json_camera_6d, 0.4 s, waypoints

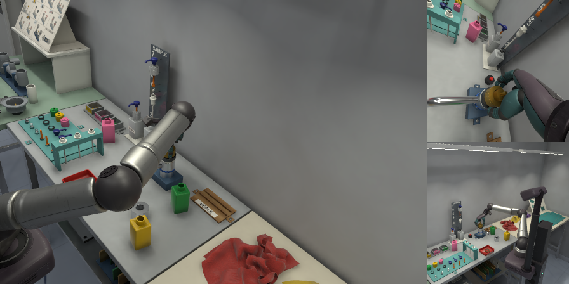R -160 25 1209, -12 83 54, -26 -55 79, 57, tips 15 11 125, 24 82 125, 7 83 125, -9 40 66, -21 39 60. Base. Camera 857, 13 -82 -55
{"arm": {"position": [-0.160, 0.025, 1.209], "rotation": [-0.959, 0.044, -0.278, -0.255, -0.553, 0.793], "gripper": 0.057, "thumb": [0.015, 0.011, 0.125], "index": [0.024, 0.082, 0.125], "middle": [0.007, 0.083, 0.125], "ring": [-0.009, 0.040, 0.066], "little": [-0.021, 0.039, 0.060]}, "base": [0.000, 0.000, 0.000]}

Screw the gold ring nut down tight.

{"arm": {"position": [-0.161, 0.026, 1.209], "rotation": [-0.446, 0.450, -0.774, -0.885, -0.349, 0.308], "gripper": 0.041, "thumb": [0.015, 0.019, 0.125], "index": [0.024, 0.074, 0.125], "middle": [0.006, 0.074, 0.126], "ring": [-0.010, 0.040, 0.066], "little": [-0.021, 0.039, 0.059]}, "base": [-0.001, 0.000, 0.001]}
